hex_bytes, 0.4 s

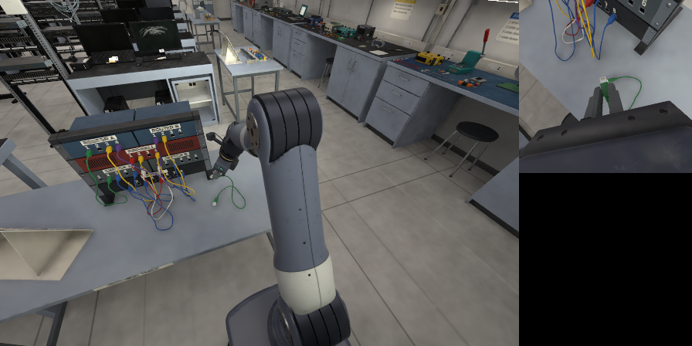R -165 553 548, -46 88 12, 22 -1 97, 13. Base. Head -20 45. Camera 753, 0 71 71, 100 0 0

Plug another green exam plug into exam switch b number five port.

A0485191D67A7F9AFAFFA800800800800800
